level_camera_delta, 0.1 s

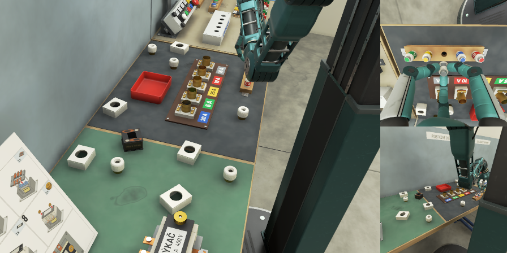R 272 666 1260, 0 100 1, -69 0 -73, 18, tips 0 -17 151, 15 9 152, -15 8 151. Base. Camera 749, 5 62 78, 100 -8 0

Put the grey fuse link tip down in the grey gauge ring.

R458481513500500500484t500504498i495496497m504497498 B500500500
